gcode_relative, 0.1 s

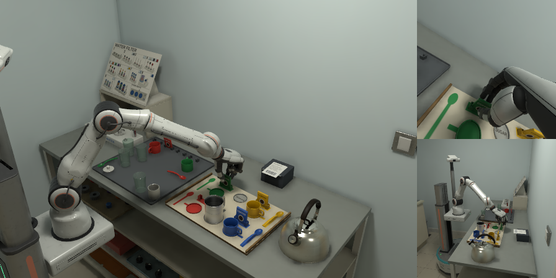R 691 -299 72, 7 5 -100, 99 -8 7, 23, tips 21 45 177, 34 89 178, 9 88 177, -14 57 89, -31 56 81. Base. Camera -514 -1250 1113, 66 58 -48, 66 -75 -1

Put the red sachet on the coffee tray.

G91 G1 X0.7 Y1.8 Z8.9 A0.0 B0.0 C0.0 S22.7
M100 (ring) 0.0 -0.9 0.4
M100 (little) -0.1 0.1 1.0
